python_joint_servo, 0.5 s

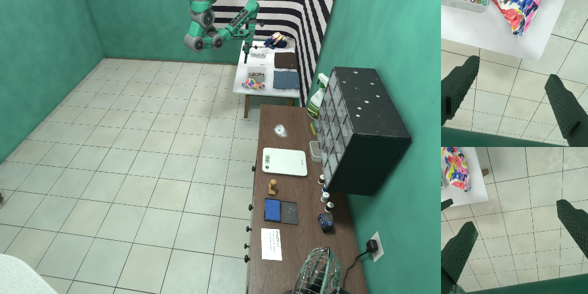R joints -41 -29 93 54 107 163 148, 326 52 962, 0 0 -100, 0 -100 0, 104. L joints 22 -39 59 62 145 104 121, 309 368 641, -9 1 -100, -9 -100 0, 85. Torso joints 256. Base. Camera 216 -1938 1820, -5 70 -72, 100 5 -2
right.servo_j([-0.723, -0.499, 1.619, 0.940, 1.860, 2.846, 2.584])
right.gripper.move(0.104)
left.servo_j([0.379, -0.685, 1.026, 1.084, 2.535, 1.816, 2.106])
left.gripper.move(0.085)
torso.move(0.256)
base.move(0.000, 0.000, 0.000)

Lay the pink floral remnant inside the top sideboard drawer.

right.servo_j([-0.724, -0.501, 1.630, 0.932, 1.855, 2.851, 2.579])
left.servo_j([0.379, -0.690, 1.030, 1.090, 2.532, 1.823, 2.102])
torso.move(0.206)
